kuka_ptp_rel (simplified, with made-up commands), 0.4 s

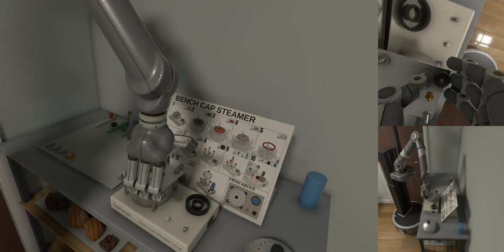R joints -27 36 -46 126 34 42 78, 473 -100 940, 0 0 -100, -78 -63 0, 24, tips 0 -23 176, 30 17 176, 0 24 179, -30 17 176. Torso joints 833. Base. Camera 282 -511 1342, 51 73 -45, 84 -54 7

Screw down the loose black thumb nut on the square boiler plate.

GRIP(33.6)
SET_thumb({thumb_x 0.0, thumb_y -8.6, thumb_z 1.0})
SET_index({index_x 0.0, index_y 6.4, index_z 0.6})
SET_middle({middle_x 0.0, middle_y 10.5, middle_z 0.9})
SET_ring({ring_x 0.0, ring_y 7.2, ring_z 0.7})
